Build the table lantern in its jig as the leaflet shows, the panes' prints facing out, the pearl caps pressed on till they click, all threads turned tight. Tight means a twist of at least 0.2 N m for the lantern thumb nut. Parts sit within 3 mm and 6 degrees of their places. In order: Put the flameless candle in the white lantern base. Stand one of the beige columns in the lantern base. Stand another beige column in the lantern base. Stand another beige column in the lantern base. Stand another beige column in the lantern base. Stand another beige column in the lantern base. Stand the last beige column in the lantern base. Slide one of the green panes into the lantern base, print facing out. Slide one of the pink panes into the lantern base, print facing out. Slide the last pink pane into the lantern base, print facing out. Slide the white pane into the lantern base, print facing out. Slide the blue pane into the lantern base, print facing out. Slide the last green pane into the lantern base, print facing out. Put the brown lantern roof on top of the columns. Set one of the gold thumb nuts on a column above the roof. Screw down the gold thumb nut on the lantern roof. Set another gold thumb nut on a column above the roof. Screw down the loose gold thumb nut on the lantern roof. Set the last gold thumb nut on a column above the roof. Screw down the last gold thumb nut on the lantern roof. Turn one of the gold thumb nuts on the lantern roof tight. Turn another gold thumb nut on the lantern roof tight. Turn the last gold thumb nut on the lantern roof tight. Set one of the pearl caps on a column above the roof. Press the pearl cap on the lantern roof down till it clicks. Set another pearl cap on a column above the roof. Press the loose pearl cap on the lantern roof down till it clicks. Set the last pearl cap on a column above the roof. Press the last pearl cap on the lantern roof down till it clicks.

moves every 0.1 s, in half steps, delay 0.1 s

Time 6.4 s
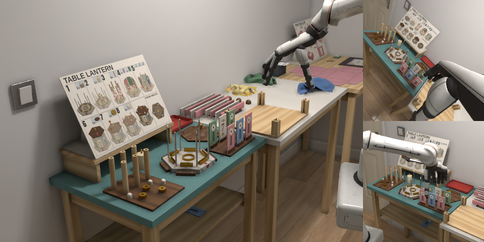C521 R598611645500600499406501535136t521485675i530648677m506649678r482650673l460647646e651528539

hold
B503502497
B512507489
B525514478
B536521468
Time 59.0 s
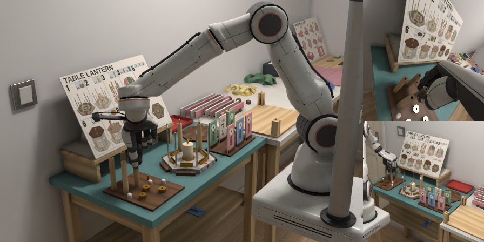C521 R459652568500600500494500600007t521553676i534581678m509582678r486557590l470556581e557539540

Rr500500496l501501497
Rl502499499
hold
Rt501508498
Rl502499501
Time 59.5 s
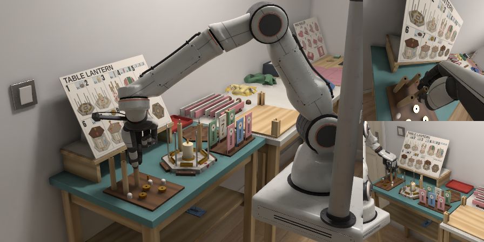C521 R459652568500600500494500600007t521553676i534581678m509581677r486557587l471556579e557539540

hold
hold
hold
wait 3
R504468500
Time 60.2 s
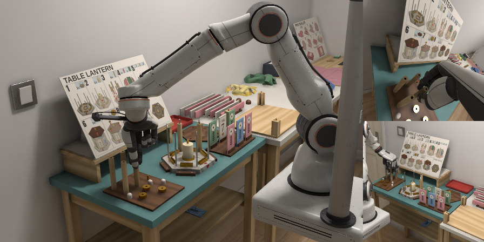C521 R459652568500600500494500600007t521553676i534581678m509581677r486557587l472555579e557539540

R506436500
R512412507500502500500
R521404515500504500500
R540408529500506500500
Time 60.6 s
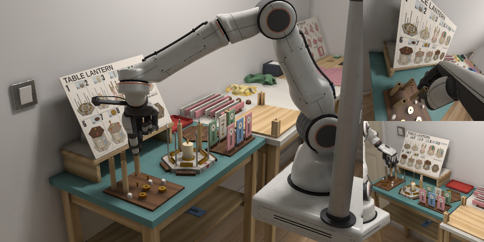C521 R461635569500600500496500600007t521553676i534581678m509581677r486557587l472555579e565535541

R557420540500508500500
R571436549500512498500
R580448556500514498500
R584456558500514498500
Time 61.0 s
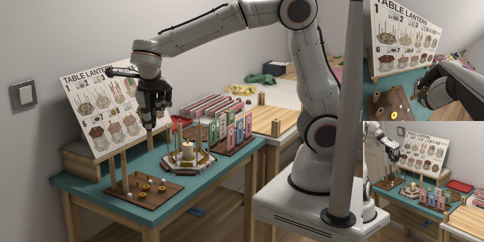C521 R475621579499600500504500600007t521553676i534581678m509581677r486557587l472555579e579530543

R586458560500514498500
R586458560500514498500
R586460560502514498500
R586458560502514498500
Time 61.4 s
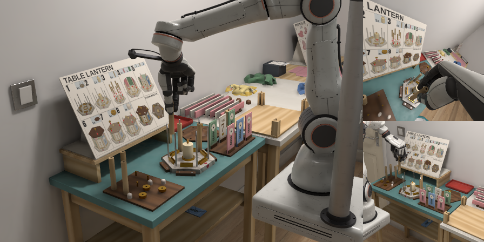C521 R493612592499600500514501599007t521553676i534581678m509581677r486557587l472555579e595528543

R586460560502514496500
R586462560502514496500
R584468560502514498500
R575500553502514498500
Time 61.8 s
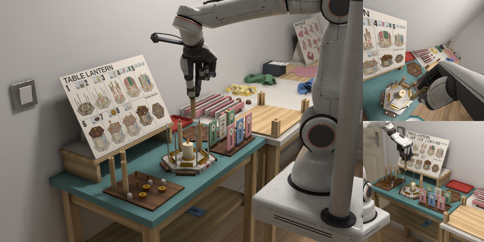C521 R509604603499600500523500597007t521553676i534581678m509581677r486557587l472555579e605528541

R561532544502512496500
R536550526
R515548509502502498500
R504530502
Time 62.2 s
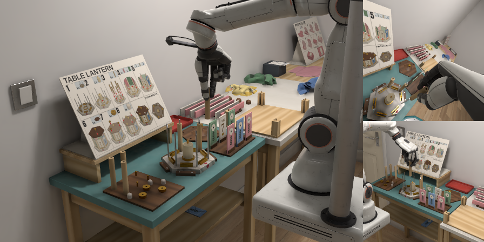C521 R520612611500600500529500596007t521553676i534581678m509581677r486557587l472555579e609528538

R502510500
hold
hold
hold
hold
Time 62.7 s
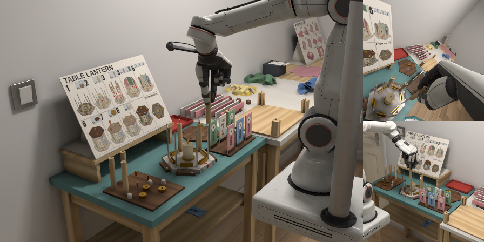C521 R520614611500600501529499596007t521553676i534581678m509581677r486557587l472555579e609528538

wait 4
R500504500502500500500
R498508498504500500500
R500510498504500500500
R502508498
R502508500
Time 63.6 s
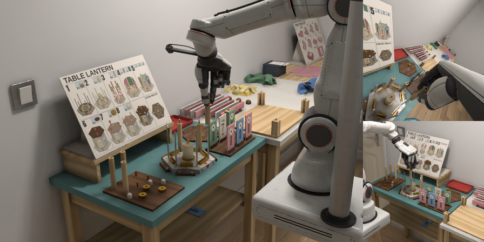C521 R520615611500600503529497596007t521553676i534581678m509581677r486557587l472555579e609528539

R500506500
R500506500
R502508500
R502510500
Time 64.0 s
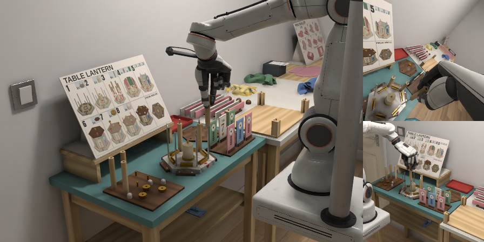C521 R520617611500600503529497596007t521553676i534581678m509581677r486557587l472555579e609528539

hold
hold
hold
R502530500
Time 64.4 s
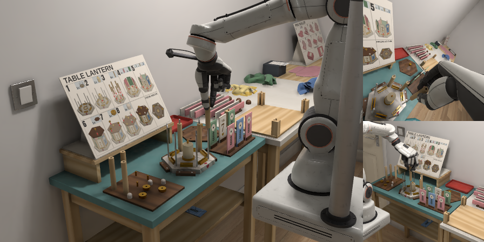C521 R520618611500600503529497596007t521553676i534581678m509581677r486557587l472555579e608528539

R502562500
R500586502
R500596500
R502594500
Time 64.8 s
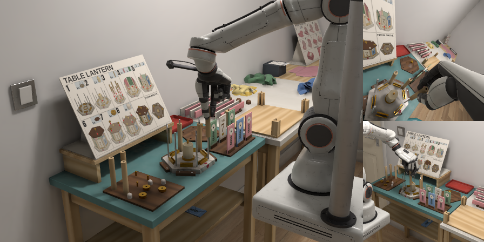C521 R520633611501600503529497596007t521553676i534581678m509581677r486557587l472555579e602528541

R502582500
R502558498
R502534498
R502514500
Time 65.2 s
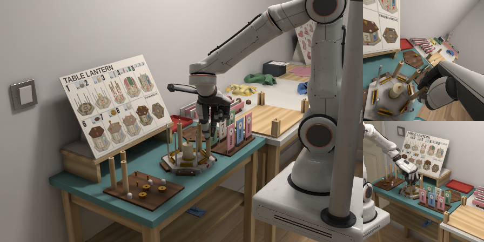C521 R520648610501600503529497596007t521553676i534581678m509582677r486557587l472555579e595528544

hold
hold
Rt501506499i499496499m500497499l500499501
R500500500500498500500t500502500i500499500m500499500l500500501
Rt500499500i500501500m500501500l500501500
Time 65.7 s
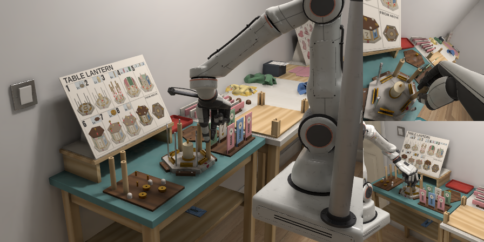C521 R520650611500600503529497596007t521553676i534581678m509582678r486557587l471554580e595528544

R500498500500498500500i500501500m500501500l501501500
R500498500500496500500t500498500i500502500m500502500
R502494500t500497500i500503500m500502500l501500500
R502472500t500494500i500506500m500506500r500500501l501500501
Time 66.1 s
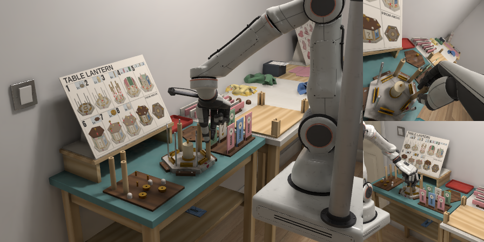C521 R520649611500600503526497596011t521551676i534583678m509584678r486557587l471555579e596528544

R502444500t501489500i500511500m500511500r500500503l500500502
R502416500t501489500i500511500m500510500
R496406498500498500500t501492500r500500503l500500503
R471426486500492500500t500496500i499503500r500500503
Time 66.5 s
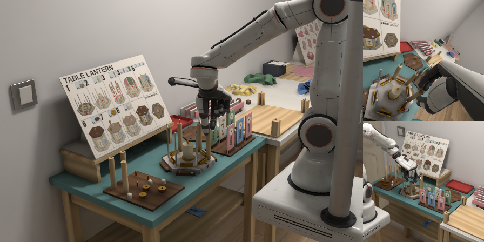C521 R520635611500600503526497596034t521540676i534594678m509595678r486557590l470555581e604528540

R442458472498484498500r500500503l500500502
R420488461498478498500r500500503l500500502
R409506456498476498500
R407516454498476500500
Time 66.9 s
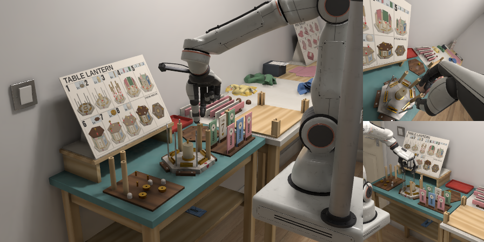C521 R509627605500600503516497599037t521537676i533596678m509596678r486557593l470555584e601528542

R405516456498474502500
R407514456498474502500
R407514454496474502500
R407516454496474502500
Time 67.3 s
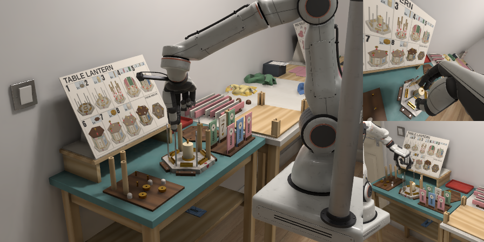C521 R486631594502600503495497600038t521537676i533596678m509596678r486557594l470555585e585529545

R405516456498474504500
R407514456498474504500
R407514456498474504500
R409514456498476504500
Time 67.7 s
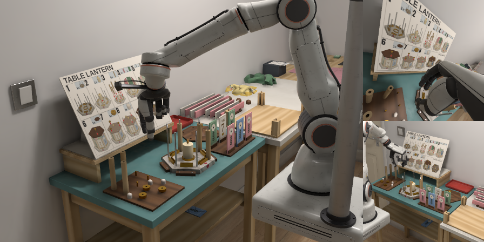C521 R465634584502600502476499597038t521537676i533596678m509596678r486557594l470555585e571533544

R415514458498476502500
R440522470498482504500
R469528486498490504500
R488518495
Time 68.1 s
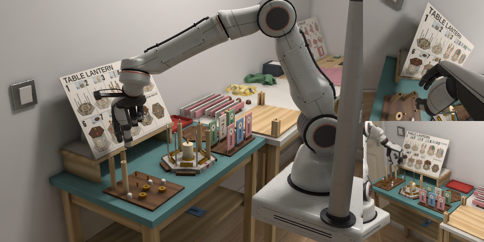C521 R449639576502600501462500592038t521537676i533596678m509596678r486557594l470555585e561537544

hold
hold
hold
hold
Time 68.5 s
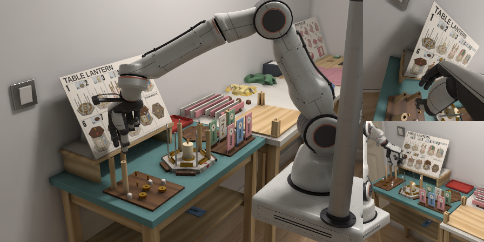C521 R447641576501600500461500592038t521537676i533596678m509596678r486557594l470555585e561537544

hold
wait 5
R504514500500498500500t500505500i500495500m500495500
R504530500500496500500
R504538500i500495500m500495500
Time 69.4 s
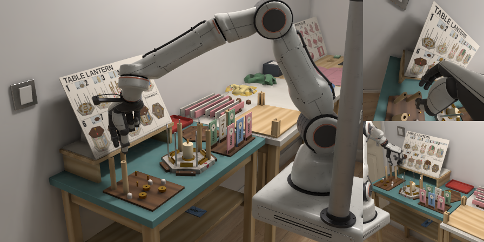C521 R448643576501600500460500592033t521539676i533593678m509593678r486557594l470555585e560537544

R504536502500496502500t500504500i500495500m500495500
R504534502i500495500m500495500
R502526500500498500500t500503500i500495500m500495500
R502514498t500504500i500495500m500495500
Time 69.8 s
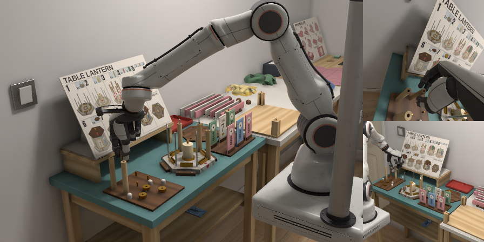C521 R448650576500600500458500591023t521544676i533588678m509588678r486557594l470555585e558538544

Rt500504500i500495500m500495500
R504498500500502502500t500504500i500495500m500495500
R504498502500504502500t500504500i500495500m500495500
Rt500504500i500494500m500495500
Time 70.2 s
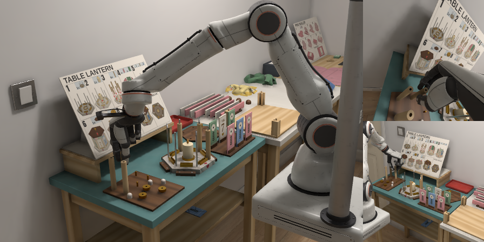C521 R448653576500600500458500591011t522549677i533581678m509581678r486557594l470555585e557539544

R502498500500502500500t500499500i500494500m500499500
R502498500500504500500t500504499i500498499m500498499r500500499l500500499
Rt500508497i499499498m500497497r499500497l500501497
Rt501509497m500497498r500500496l501501496
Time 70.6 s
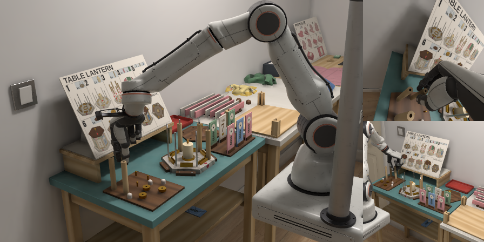C521 R448652576500600500460500592009t521548677i534577679m509579678r486557594l470555585e557539544

Rt501508498i499497499m499496499r500500496l501501496
Rm499496499r500500496l501501496
Rt500507499i499495499r500500496l501501496
Rm500496498r500501496l501501497
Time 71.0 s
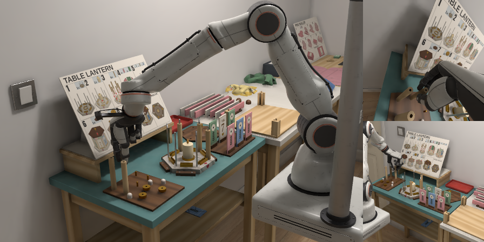C521 R448653576500600500461500592007t522550676i534579678m509579678r486557589l470556580e557539544

Rt500508498r500501496l500501497
Rr499501496l500501497
R504496500r499501496l500501497
Rl500501497
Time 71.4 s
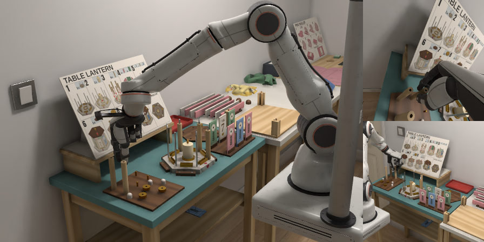C521 R448653576500600500461500592007t522550677i534578678m509579678r486558583l470558575e557539544

R504498500r500502498l500501498
hold
Rr500502498
Rl501500502
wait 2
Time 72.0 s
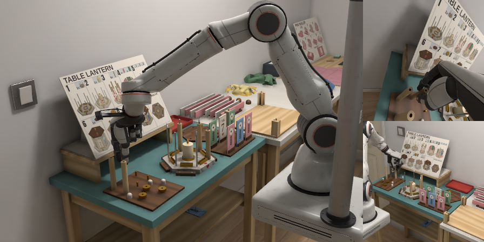C521 R448652576500600500461500592007t522550677i534578678m509579678r486561580l469559574e557539544

Rl501500502
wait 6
R502472500
R506446504500502500500
R524432524500506500500
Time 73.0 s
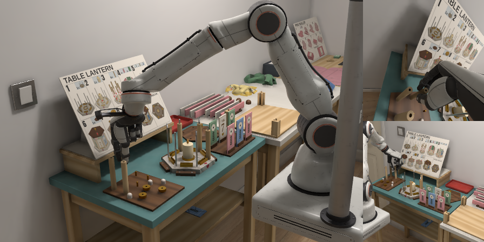C521 R448649576500600500461500592007t522550677i534578678m509579678r486561580l469559575e559537544

R543432545500510500500
R552434556500514500500
R554438558500516498500
R556440560500516498500
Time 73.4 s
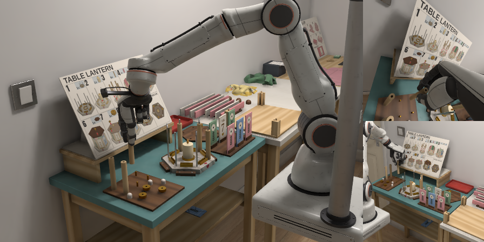C521 R457635585500600500469500595007t522550677i534578678m509579678r486561580l469559575e570533546

R556440560500516498500
R556440560500516498500
R556440560500514500500
R556438562502514500500
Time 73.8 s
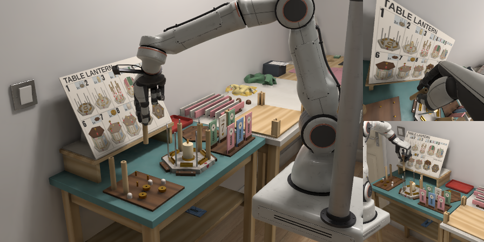C521 R468622598500600500480500598007t522550677i534578678m509579678r486561580l469559575e580530547

R556440560502516498500
R556448560500516498500
R552462556500514498500
R536494536502510498500
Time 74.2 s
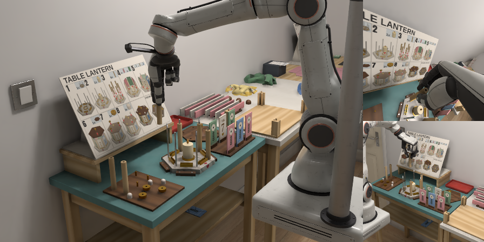C521 R479611610499600500490500600007t522550677i534578678m509579678r486561580l469559575e585529547

R517522517
R504524506
R502508502
hold
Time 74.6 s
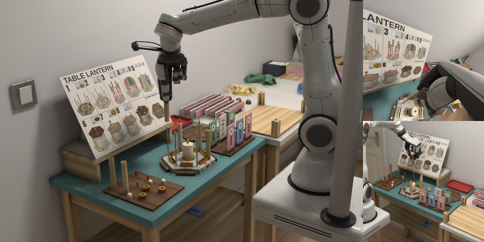C521 R483613615500600500494500600007t522550677i534578678m509579678r486561580l469559575e586529547

hold
hold
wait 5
R500502500498500500500
R500508502
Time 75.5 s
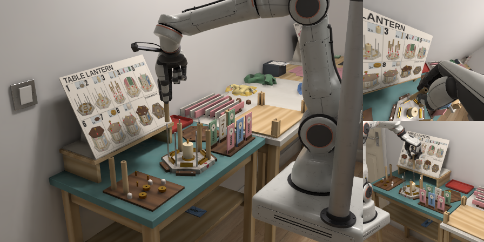C521 R483613615500600500494500600007t522550677i534578678m509579678r486561580l469559575e586529547

R500508502
R502506502
R502504500
R502506500
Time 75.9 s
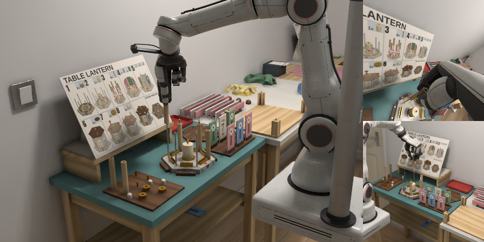C521 R483615615500600500494500600007t522550677i534578678m509579678r486561580l469559575e585529548

R502506500
R502508500
R502508500
hold
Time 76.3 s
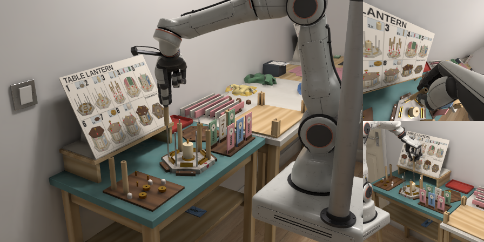C521 R483617615500600500494500600007t522550677i534578678m509579678r486561580l469559575e585529548

hold
hold
R504520500
R504546500
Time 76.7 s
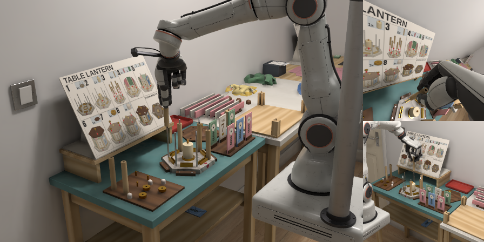C521 R483619615500600500494500600007t522550677i534578678m509579678r486561580l469559575e584529548

R502568500
R502578500
R502582500
R502580500
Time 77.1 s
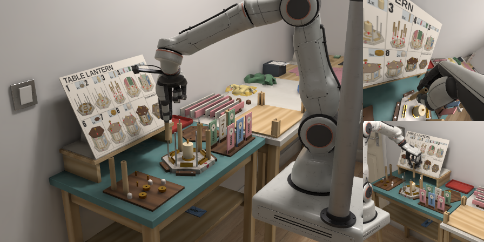C521 R483635615501600499494501600007t522550677i534578678m509579678r486561580l469559575e579530550

R502570498
R502554498
R502536500
R502522500
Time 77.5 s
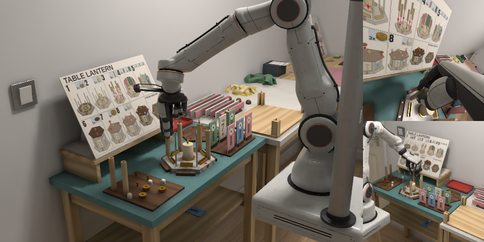C521 R483648615500600499494501600007t522550677i534578678m509579678r486561580l469559575e574532552

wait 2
R502498500
hold
Rt500506499i499497499m500497499l500499501
R502498500500502500500t500502500i500499500m500499500l500500501
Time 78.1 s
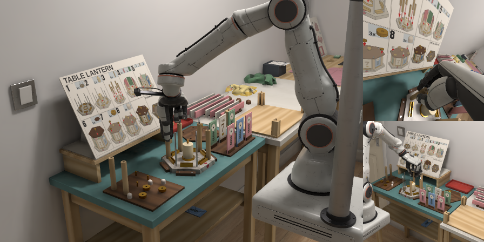C521 R483650615500600500494500600007t522550677i534578678m509579678r486561580l469559575e574532552

Rt500499500i500501500m500501500l500501500
R502498500500502500500i500501500m500501500l501501500
R502498500500504500500t500498500i500502500m500502500
Rt500498500i500503500m500503500
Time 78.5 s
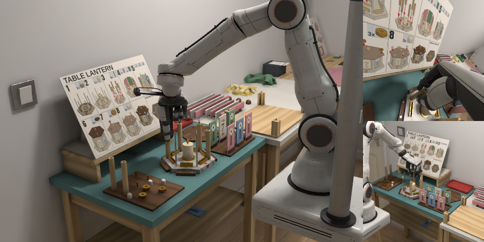C521 R483649615500600500496500600010t522549677i534580679m509580679r486561579l469560575e573532552

R502494500500502500500t500494500i500507500m500507500r500499502l501499501
R502472498t500490499i500512499m500512499l500499502
R502444498t500489500i500513500m500513500r500497508l501497505
R502418500t500494500i500509500r500498506l500499504
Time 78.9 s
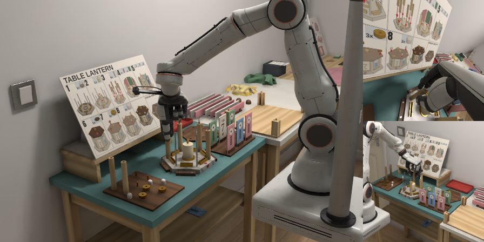C521 R483645615500600500498500600028t521541677i534590678m509590678r486560581l469559577e576531551

R500410496498502500500m500504500
R490428473498512500500r500500503l501500502
R473456448500520498500l501500502
R459488427500528498500r500500503
